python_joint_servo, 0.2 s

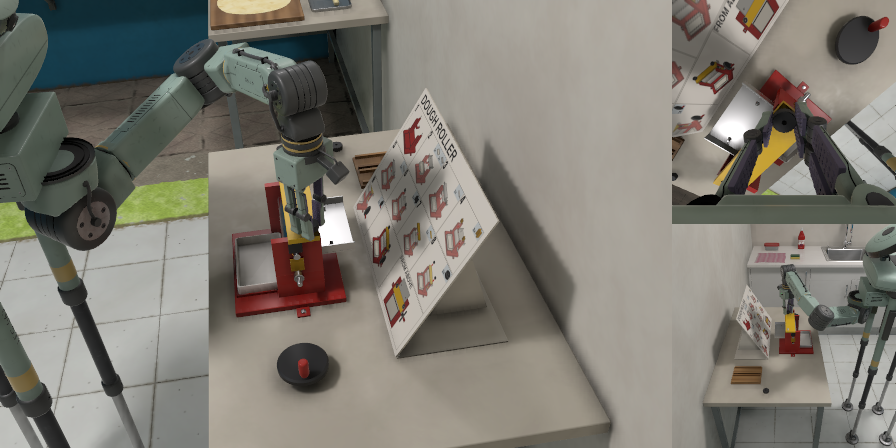R joints -55 106 66 113 -115 -104 160, 627 -36 174, 0 0 -100, -70 -71 0, 27. Torso joints 606. Base. Camera 660 -957 889, 1 79 -62, 100 -5 -5
arm.servo_j([-0.960, 1.847, 1.160, 1.971, -1.999, -1.820, 2.800])
arm.gripper.move(0.027)
torso.move(0.606)
base.move(0.000, 0.000, 0.000)

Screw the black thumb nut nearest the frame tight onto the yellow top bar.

arm.servo_j([-0.962, 1.845, 1.158, 1.971, -1.998, -1.821, 2.802])
arm.gripper.move(0.038)
